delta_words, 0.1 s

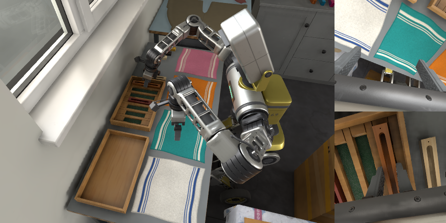R -121 898 918, -25 97 6, 23 0 97, 24. L 37 705 494, 0 100 0, 0 0 100, 110. Base. Camera 931, 0 78 62, 100 0 0

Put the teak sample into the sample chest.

R down 4 close 24 L right 0 B500500500
